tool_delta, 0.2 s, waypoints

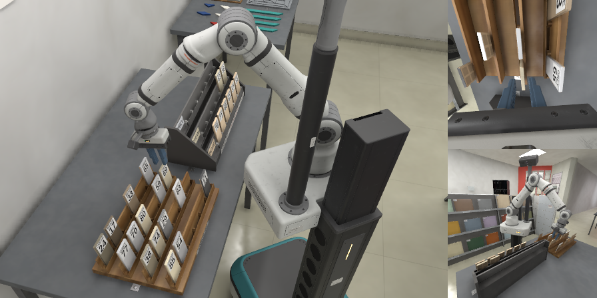R -200 964 949, 20 98 -5, -95 21 24, 22. Base. Camera 1113, 1 69 72, 100 -1 0

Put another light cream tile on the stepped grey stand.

R500500522500500500500
